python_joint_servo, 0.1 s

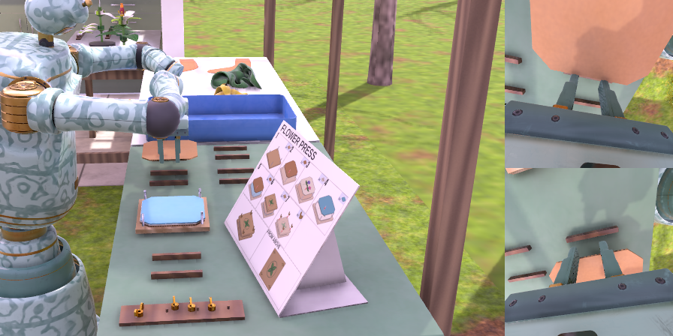R joints 101 14 -90 108 122 -109 39, 422 2 83, 1 1 -100, -100 0 -1, 33. L joints 96 48 -85 125 124 -114 25, 422 181 84, -1 1 -100, -100 -1 1, 33. Torso joints 229. Base. Camera 464 -1727 735, 10 92 -37, 99 -11 2
right.servo_j([1.755, 0.243, -1.575, 1.884, 2.126, -1.903, 0.676])
right.gripper.move(0.033)
left.servo_j([1.684, 0.834, -1.488, 2.184, 2.169, -1.989, 0.441])
left.gripper.move(0.033)
torso.move(0.229)
base.move(0.000, 0.000, 0.000)

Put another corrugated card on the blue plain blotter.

right.servo_j([1.749, 0.408, -1.563, 2.000, 2.130, -1.892, 0.622])
left.servo_j([1.703, 0.657, -1.506, 2.127, 2.153, -1.948, 0.540])
